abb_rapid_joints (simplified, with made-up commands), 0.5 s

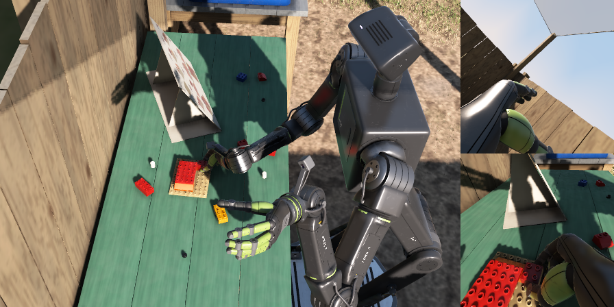R joints 16 13 -40 88 -29 -96 146, 492 -215 21, 61 -6 -79, -14 -99 -3, 15, tips 16 25 124, 16 65 125, 6 45 62, -10 43 56, -22 42 51. L joints 29 41 14 138 -14 -76 105, 431 446 623, 98 9 16, 14 -92 -35, 96, tips 15 12 123, 21 -106 124, 4 -106 125, -13 -107 122, -28 -104 102. Torso joints 455. Base. Camera 457 1074 1512, -3 -67 -74, -100 3 2
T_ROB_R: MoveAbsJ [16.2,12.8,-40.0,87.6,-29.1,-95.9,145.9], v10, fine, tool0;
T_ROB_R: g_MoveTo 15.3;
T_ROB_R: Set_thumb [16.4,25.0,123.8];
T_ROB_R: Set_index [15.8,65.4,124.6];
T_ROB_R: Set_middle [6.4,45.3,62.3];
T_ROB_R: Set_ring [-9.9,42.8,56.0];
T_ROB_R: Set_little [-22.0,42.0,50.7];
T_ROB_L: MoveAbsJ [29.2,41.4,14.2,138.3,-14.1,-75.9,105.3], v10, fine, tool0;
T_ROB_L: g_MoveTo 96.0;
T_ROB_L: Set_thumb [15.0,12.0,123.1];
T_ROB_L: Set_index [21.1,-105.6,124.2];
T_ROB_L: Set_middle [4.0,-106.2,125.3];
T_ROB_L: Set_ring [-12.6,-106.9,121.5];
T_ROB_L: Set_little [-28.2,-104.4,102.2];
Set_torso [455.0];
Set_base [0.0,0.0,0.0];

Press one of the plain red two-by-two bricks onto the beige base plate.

T_ROB_R: MoveAbsJ [16.6,11.9,-41.2,86.1,-30.8,-97.5,145.7], v20, fine, tool0;
T_ROB_R: g_MoveTo 1.5;
T_ROB_R: Set_thumb [16.6,27.5,123.3];
T_ROB_R: Set_index [16.2,63.0,124.1];
T_ROB_R: Set_middle [6.4,44.5,62.9];
T_ROB_R: Set_ring [-10.0,42.6,55.9];
T_ROB_R: Set_little [-21.6,42.0,50.6];
T_ROB_L: MoveAbsJ [29.2,41.5,14.2,138.3,-14.1,-76.0,105.3], v10, fine, tool0;
